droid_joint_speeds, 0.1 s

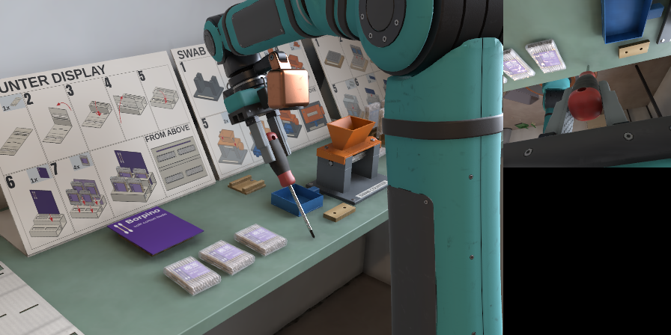R joints 17 7 100 -12 101 157, 579 -204 136, -50 -6 -86, 12 -99 0, 32. Camera -125 416 500, 72 -58 -39, -62 -78 0

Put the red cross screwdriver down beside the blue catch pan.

[-0.07, 0.15, -0.01, -0.01, -0.16, 0.13, 0.73]
